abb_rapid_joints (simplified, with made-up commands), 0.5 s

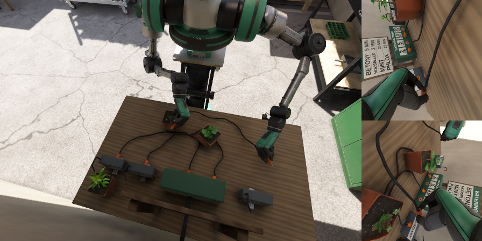R joints 10 12 -41 123 -12 -78 -41, 440 -38 140, 61 -46 -64, 44 87 -21, 2, tips 14 35 124, 19 59 126, 6 45 62, -10 42 56, -22 42 51. L joints -15 71 -10 106 27 -18 -30, 485 422 75, 63 49 -60, -54 83 12, 2, tips 17 -34 125, 15 -59 126, 6 -45 63, -10 -43 56, -22 -42 51. Torso joints 343. Base. Camera 795 106 837, -48 -15 -86, -24 97 -3
T_ROB_R: MoveAbsJ [9.8,11.7,-41.2,122.6,-12.2,-77.5,-41.0], v10, fine, tool0;
T_ROB_R: g_MoveTo 2.1;
T_ROB_R: Set_thumb [14.0,35.0,123.9];
T_ROB_R: Set_index [18.8,59.2,125.7];
T_ROB_R: Set_middle [6.3,45.2,62.3];
T_ROB_R: Set_ring [-9.8,42.4,55.9];
T_ROB_R: Set_little [-21.7,41.8,51.1];
T_ROB_L: MoveAbsJ [-14.9,70.6,-9.7,106.4,27.4,-17.9,-30.2], v10, fine, tool0;
T_ROB_L: g_MoveTo 2.4;
T_ROB_L: Set_thumb [16.6,-34.3,124.6];
T_ROB_L: Set_index [15.5,-58.9,126.0];
T_ROB_L: Set_middle [6.3,-44.7,62.8];
T_ROB_L: Set_ring [-10.2,-43.3,55.8];
T_ROB_L: Set_little [-21.9,-41.5,50.8];
Set_torso [342.6];
Set_base [0.0,0.0,0.0];

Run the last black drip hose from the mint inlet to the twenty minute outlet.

T_ROB_R: MoveAbsJ [23.1,11.6,-38.8,101.5,14.1,-62.4,-58.0], v200, fine, tool0;
T_ROB_R: g_MoveTo 0.0;
T_ROB_R: Set_thumb [18.2,56.7,115.2];
T_ROB_R: Set_index [19.9,37.6,115.8];
T_ROB_R: Set_ring [-10.8,43.4,55.9];
T_ROB_R: Set_little [-21.1,41.0,51.3];
T_ROB_L: MoveAbsJ [27.3,71.2,-49.2,92.5,88.4,-16.1,-93.5], v400, fine, tool0;
T_ROB_L: g_MoveTo 0.0;
T_ROB_L: Set_thumb [17.6,-58.3,115.6];
T_ROB_L: Set_index [20.5,-35.0,116.1];
T_ROB_L: Set_middle [6.2,-44.7,63.1];
T_ROB_L: Set_ring [-10.3,-43.5,55.6];
T_ROB_L: Set_little [-21.3,-41.1,51.4];
Set_base [-0.1,0.0,0.0];
